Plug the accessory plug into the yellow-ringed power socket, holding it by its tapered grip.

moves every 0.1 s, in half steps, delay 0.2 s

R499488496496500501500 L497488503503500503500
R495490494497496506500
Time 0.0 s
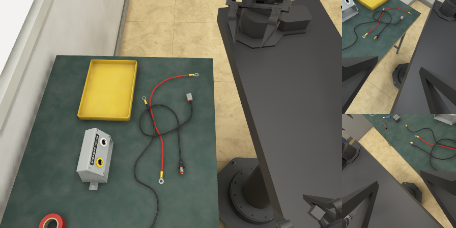C561 R549631374482574435409513540066 L556632276480570568594493534066

R488494487499488511492
R474504475504472523500
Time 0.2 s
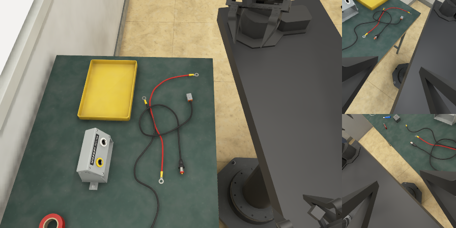C561 R549631374482574435409512540066 L556632276480570568594493534066

R458512457509454537492
R441518440511436552500
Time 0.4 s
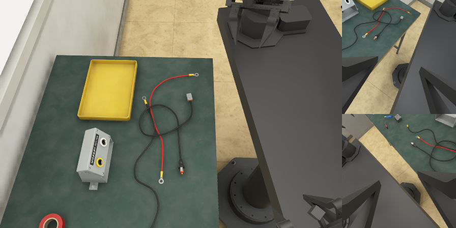C561 R549632373482574436407509536058 L556632276480570568594493534066

R432524427514422563492
R426528421515414567500
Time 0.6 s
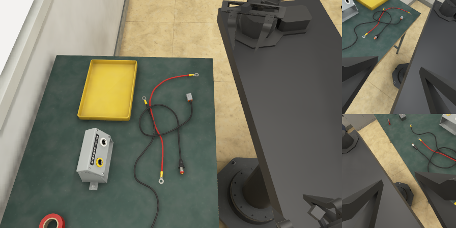C561 R546634370484576437402498522051 L556632276480570569594493534066

R424528418515408570492
R426528418515406570500
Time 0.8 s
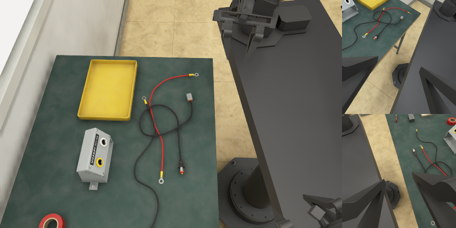C561 R540639364486577438404475490043 L556632276480570569594493534066

R426528421513404571500
R429528424512404570500
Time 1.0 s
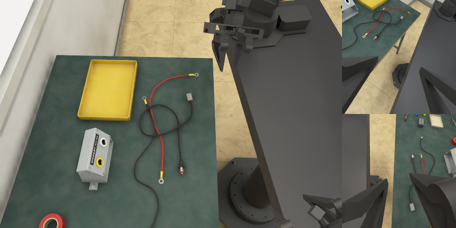C561 R534643358488578439417458462035 L556632276480570569594493534066

R433530429511404569500
R436530431511402569500
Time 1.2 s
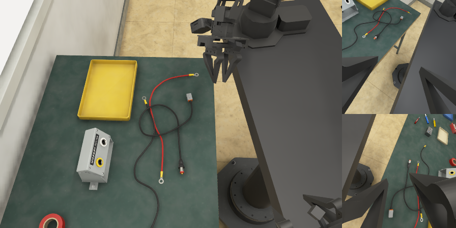C561 R529647352490580440441447439035 L556632276480570569594493534066

R438534434511400569500
R442532436508400568500
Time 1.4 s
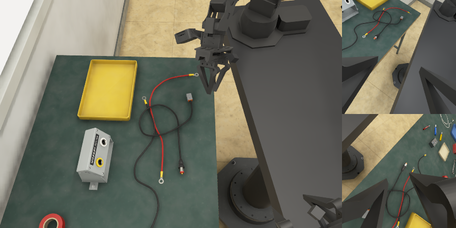C561 R526650348492580441464443427035 L556632276480570569594493534066

R445532436506400567500
R449530441505400565500
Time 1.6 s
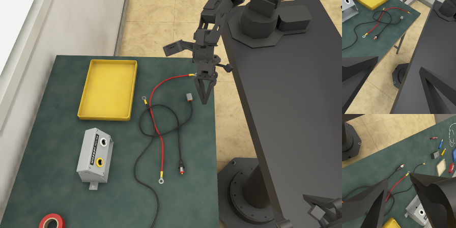C561 R521655343494582443507444418035 L556632276480570569594493534066

R455528444505398565500
R457528447504396564500
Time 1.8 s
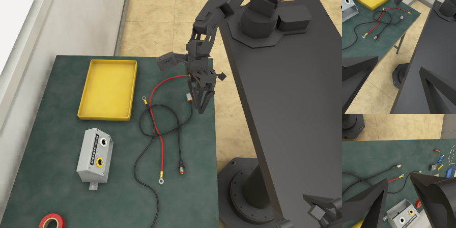C561 R517659338496583444541450423035 L556632276480570569594493534066

R460528447502396562500
R462530448501396561500
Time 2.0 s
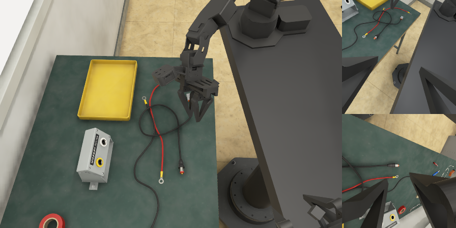C561 R515663335498584446570462439035 L556632276480570569594493534066

R463532450500398559500
R466538450497416551500
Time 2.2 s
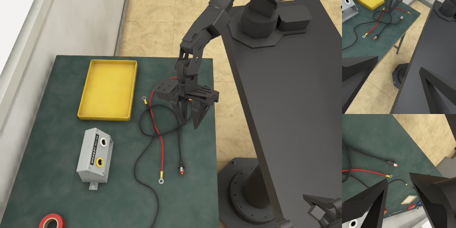C561 R513667331500585447590477464035 L556632276480570569594493534066

R469546450497442535500
R475542455495468521500
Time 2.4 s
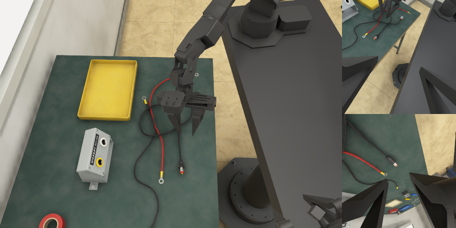C561 R511672328502586449599492490035 L556632276480570569594493534066

R482530462
R489510470
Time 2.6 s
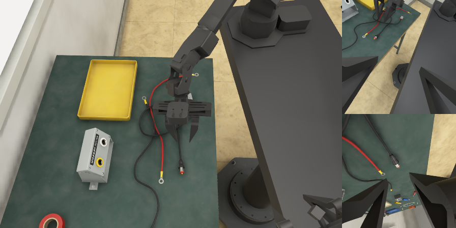C561 R509676326503586449600497500035 L556632276480570569594493534066

hold
hold
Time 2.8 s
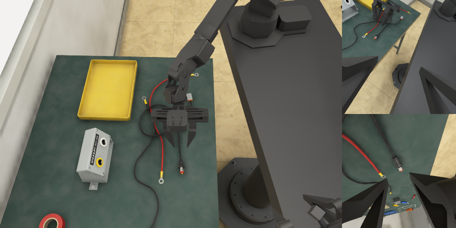C561 R508681324503586450600499504035 L556632276480570569594493534066

hold
R500478482494498505500
